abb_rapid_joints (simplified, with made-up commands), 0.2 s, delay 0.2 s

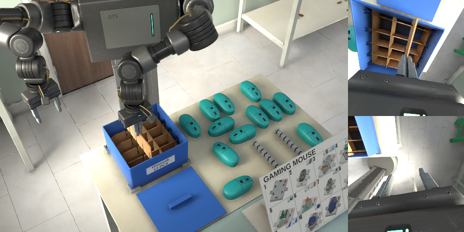R joints 133 50 -123 133 -73 21 -44, 399 -330 1105, 0 0 -100, 53 -85 0, 68. L joints 111 -7 -113 94 -63 19 35, 465 -35 1017, -1 0 -100, 39 -92 0, 2. Torso joints 784. Base. Camera 1390 -48 2078, -67 11 -73, 18 98 -2
T_ROB_R: MoveAbsJ [133.0,49.6,-122.8,132.7,-73.2,20.5,-43.6], v10, fine, tool0;
T_ROB_R: g_MoveTo 67.8;
T_ROB_L: MoveAbsJ [110.7,-7.0,-113.0,94.3,-62.8,19.1,34.6], v10, fine, tool0;
T_ROB_L: g_MoveTo 2.3;
Set_torso [783.5];
Set_base [0.0,0.0,0.0];

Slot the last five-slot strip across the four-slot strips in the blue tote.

T_ROB_R: MoveAbsJ [133.1,49.7,-122.8,132.7,-73.2,20.5,-43.7], v10, fine, tool0;
T_ROB_L: MoveAbsJ [107.0,-7.8,-115.2,93.3,-61.3,15.8,32.4], v150, fine, tool0;
T_ROB_L: g_MoveTo 4.9;
